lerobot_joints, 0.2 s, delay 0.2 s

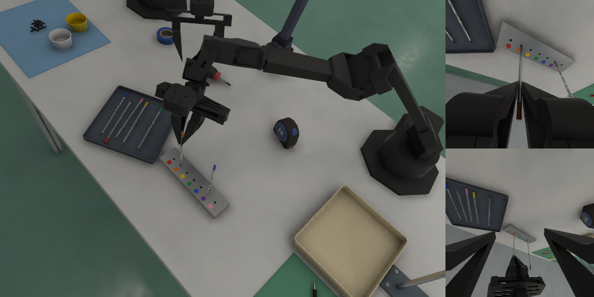R joints 62 3 104 -15 43 28, 312 -77 165, 40 36 -84, -68 73 0, 66. L joints 53 48 37 -28 84 70, 494 46 130, 49 14 -86, -27 96 0, 4. Camera 785 295 713, -48 -25 -84, -63 77 14
{"right_j1.pos": 61.9, "right_j2.pos": 3.0, "right_j3.pos": 104.0, "right_j4.pos": -15.4, "right_j5.pos": 42.9, "right_j6.pos": 27.6, "right_grip.pos": 100, "left_j1.pos": 53.5, "left_j2.pos": 48.4, "left_j3.pos": 37.2, "left_j4.pos": -28.5, "left_j5.pos": 83.7, "left_j6.pos": 69.5, "left_grip.pos": 6}

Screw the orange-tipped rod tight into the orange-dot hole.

{"right_j1.pos": 61.9, "right_j2.pos": 3.0, "right_j3.pos": 104.0, "right_j4.pos": -15.4, "right_j5.pos": 42.9, "right_j6.pos": 27.6, "right_grip.pos": 100, "left_j1.pos": 50.4, "left_j2.pos": 37.2, "left_j3.pos": 57.1, "left_j4.pos": -20.6, "left_j5.pos": 64.0, "left_j6.pos": 44.0, "left_grip.pos": 0}
